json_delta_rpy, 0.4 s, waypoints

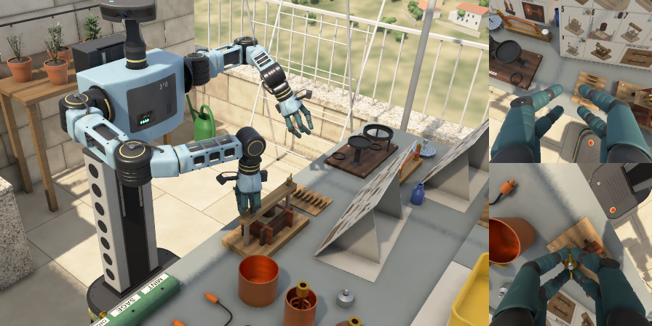R 506 -9 165, 0 0 -100, -81 59 0, 0, tips 18 -7 130, 19 6 130, -19 8 131, -19 -5 130. L 437 389 240, 51 22 -83, 32 -95 -5, 20, tips 19 18 131, 19 -18 131, -19 -18 131, -19 18 131. Base. Camera 1180 -890 1008, -52 67 -53, 78 63 3

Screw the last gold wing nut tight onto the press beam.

{"right": {"position": {"x": 0.4, "y": 0.4, "z": 0.5}, "rotation": {"roll": -0.1, "pitch": 0.1, "yaw": 4.4}, "thumb": {"thumb_x": 0.4, "thumb_y": 0.4, "thumb_z": -0.9}, "index": {"index_x": 0.0, "index_y": 1.0, "index_z": -0.2}, "middle": {"middle_x": 0.0, "middle_y": -1.2, "middle_z": -0.9}, "ring": {"ring_x": 0.0, "ring_y": -1.4, "ring_z": -0.2}}, "left": {"position": {"x": 0.2, "y": 0.6, "z": -0.4}, "rotation": {"roll": -0.1, "pitch": 0.0, "yaw": 0.0}, "index": {"index_x": 0.0, "index_y": 0.1, "index_z": 0.1}, "middle": {"middle_x": 0.0, "middle_y": 0.0, "middle_z": 0.1}, "ring": {"ring_x": 0.0, "ring_y": 0.1, "ring_z": -0.1}}, "base": {"forward": 0.2, "left": 0.0, "turn_left": 0.0}}
